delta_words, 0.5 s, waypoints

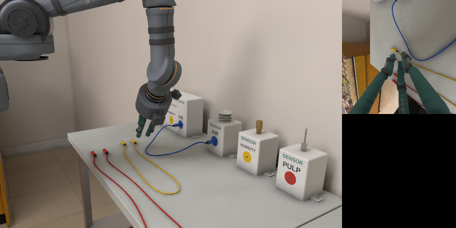R -93 332 961, -25 77 59, 94 33 -3, 22. Base. Camera 403, 0 27 96, 100 -1 0

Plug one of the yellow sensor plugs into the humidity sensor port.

R left 9 down 16 away 3 ccw 4 tipright 1 B500500500
